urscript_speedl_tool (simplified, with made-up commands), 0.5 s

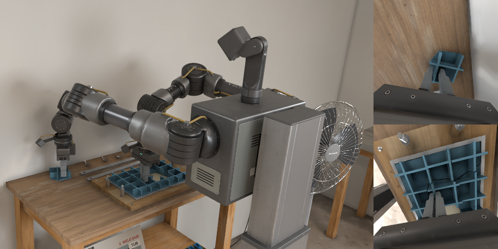R -100 762 1510, -1 100 1, -69 -1 72, 3. L -415 781 1552, 0 100 0, -26 0 97, 17. Base. Camera 808, 3 33 94, 100 -8 0

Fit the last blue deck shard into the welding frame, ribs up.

right: speedl(in_tool([0.000, 0.000, -0.005, 0.00, 0.00, 0.00]), a=5)
right: rq_move(255)
left: speedl(in_tool([0.000, 0.000, 0.000, 0.00, 0.00, 0.00]), a=5)
left: rq_move(216)
set_base([0.000, 0.000, 0.000])
